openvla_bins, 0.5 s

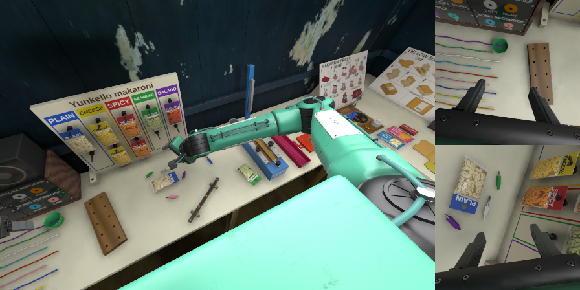R -188 39 749, -62 19 76, -66 -65 -37, 75. L -547 231 466, -16 35 92, 90 -32 28, 73. Base. Camera 748, 1 -63 -78

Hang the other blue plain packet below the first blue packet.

119 150 137 57 146 142 175 128 128 128 128 128 128 168 128 128 128
